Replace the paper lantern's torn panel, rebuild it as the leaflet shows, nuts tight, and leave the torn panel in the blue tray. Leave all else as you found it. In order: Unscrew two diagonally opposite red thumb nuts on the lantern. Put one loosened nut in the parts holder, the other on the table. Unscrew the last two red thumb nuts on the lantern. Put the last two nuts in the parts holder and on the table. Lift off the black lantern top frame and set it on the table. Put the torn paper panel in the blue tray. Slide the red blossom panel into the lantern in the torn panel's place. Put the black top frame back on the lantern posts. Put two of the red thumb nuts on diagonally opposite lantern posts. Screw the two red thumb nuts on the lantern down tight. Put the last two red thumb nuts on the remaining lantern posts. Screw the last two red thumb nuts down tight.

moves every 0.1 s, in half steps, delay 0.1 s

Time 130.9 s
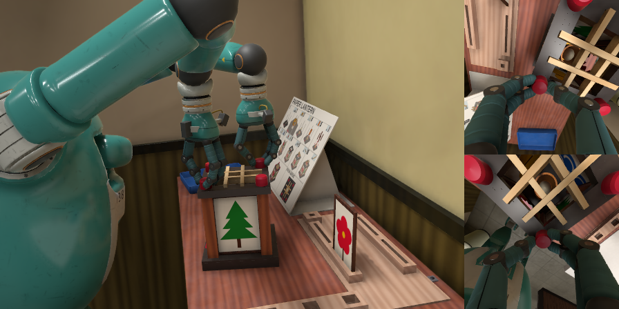C516 R478575473500600500589500454016t500484645i512516646m488516646e491493403 L508575501500600500414500448014t500515644i512484646m488484646e461513558

R501498498502380499500t500521490i500483494m500485494 L501498502500380500500t500476488i500519492m500520492e497480497
R501498498502378499500t500524488i500481492m500483493e510522491 L501498502500378500500t500475487i500520492m500521491
R502498499502378499500t500526486i500479491m500481492 L501498502500378500500
R502498499500380500500 L499498502499380498500
R502498501500380500500e509522495 L499498502499378498500
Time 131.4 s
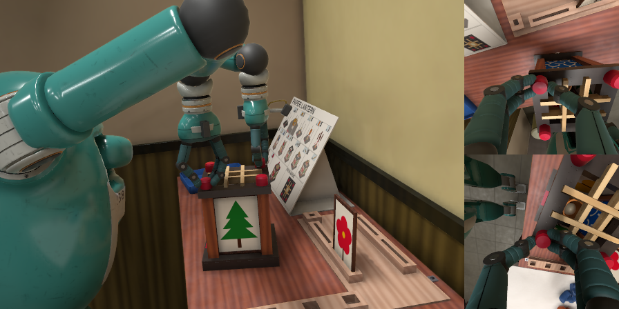C516 R479575472500600500580500559015t500484645i512516646m488516646e494500401 L508575501500600500508500400014t500516644i512484646m488485646e460509557

R502498501502380501500 L499498502500380500500
R501498502502378501500t500521490i500483493m500485494e507518496 L499498502500378500500e496476493
R501498502502378499500 L498498501500378500500
R499498502502378499500t500523488i500481492m500483493 L496496501499378498500
R499498504502380499500t500526486i500479491m500481492e504518501 L496496501499380498500
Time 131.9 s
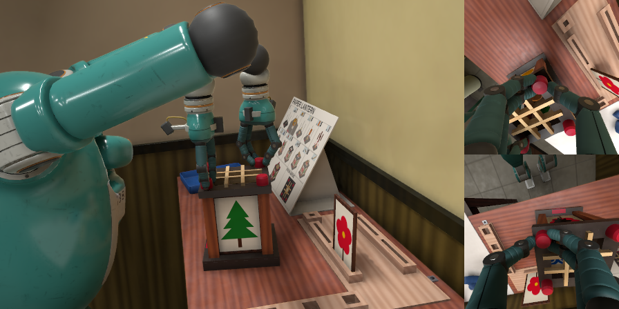C516 R480575472500600500482500598015t500484645i512516646m488516646e496506400 L509575501500600500593500464014t500516644i512484646m488485646e459504555

R501498504502380499500 L496498501499380498500
R499498504500380500500t500520491i500484494m500486495 L496498499500380500500t500481491i500514494m500515494
R499498504500378500500t500507497i500494498m500495498e506518505 L496498499498378501500t500493497i500505498m500505498
R499498504502382499500t500499500i500501500m500501500 L496498499499382498500t500501500i500499500m500499500
R497498503502402501500t500498500i500502500m500502500 L498498499499404498500t500501500i500497500m500498500e494474487
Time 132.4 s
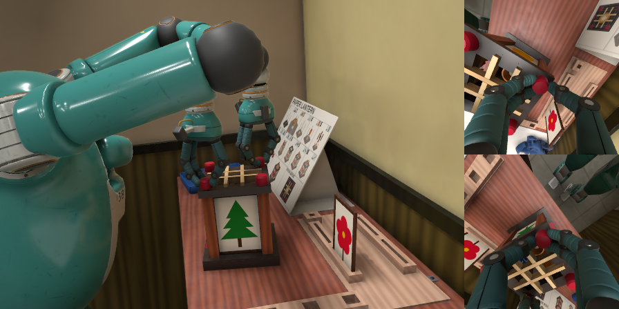C516 R480574473500600500404500528017t500483645i512517647m488516646e498511400 L508575502500600500574500567016t500518645i512485646m488485646e458499553

R497498503500434500500t500497500i500503500m500503500 L496498499500434500500t500502499i500496500m500497500
R498498501500486500500t500497500i500504500m500504500 L498498499500486500500t500502499i500495500m500495500
R498500501500538500500t500496500i500504500m500504500 L498498499500538500500t500503499i500495500m500494500
R499498498498582501500t500496500m500504500e498482499 L500498500500582500500t500504500
R499496496498608501500i500502500m500503501 L502496499501608502500i500497501m500497501
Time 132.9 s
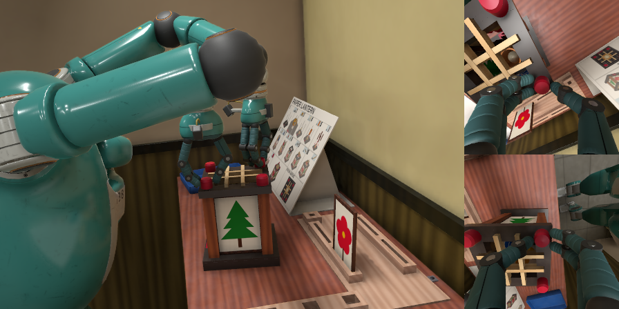C516 R479574473500600500401500512027t500478645i512522647m488521646e498510400 L508574502500600500562500579027t500523645i512479646m488479646e458498553

R499496496498618501500 L502496499501616502500t500502501
R499496496500620500500e491476497 L501494498500620500500t500500501
R499498498498620501500 L500500500500620500500
R498498499498620501500 L499500498500622500500
R498502499498620501500e493478504 L499502498500622500500
